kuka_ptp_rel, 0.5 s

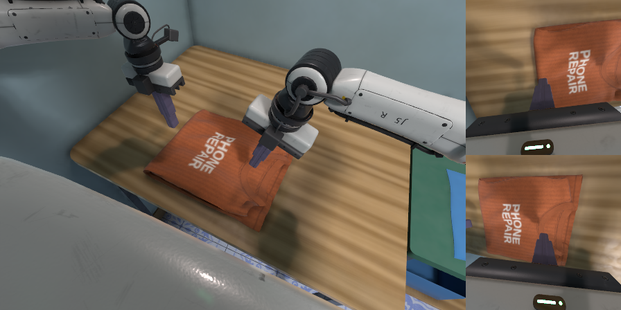R joints 81 6 -88 87 -97 76 -92, 428 100 878, 1 25 -97, -14 -96 -25, 0. L joints 99 66 -109 99 97 -76 30, 454 352 882, 0 -10 -100, -2 -100 10, 0. Torso joints 356. Base. Head 24 54. Camera 136 30 1315, 53 24 -81, 41 -91 0

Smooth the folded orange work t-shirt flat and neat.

R: PTP_REL {A1 -0.63, A2 -1.52, A3 -1.78, A4 7.91, A5 -3.15, A6 -0.16, A7 11.27}
L: PTP_REL {A1 0.15, A2 4.50, A3 -0.91, A4 10.77, A5 -6.47, A6 -1.50, A7 6.37}
